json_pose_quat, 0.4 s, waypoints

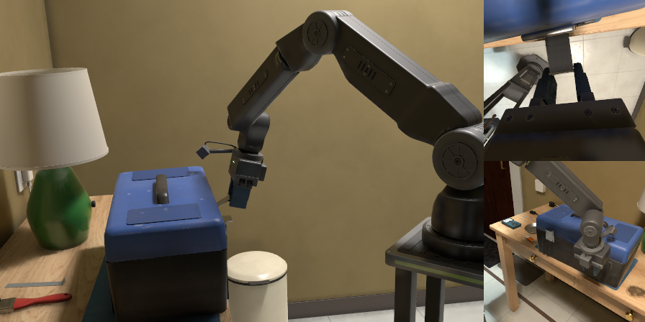R 538 -96 112, 18 20 -96, 74 -67 0, 30. Camera -220 798 496, 62 -75 -24, -78 -63 -5
{"arm": {"position": [0.538, -0.096, 0.112], "rotation": [0.053, -0.905, -0.403, -0.124], "gripper": 0.030}}

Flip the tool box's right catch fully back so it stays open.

{"arm": {"position": [0.538, -0.096, 0.084], "rotation": [0.052, -0.906, -0.404, -0.120], "gripper": 0.019}}
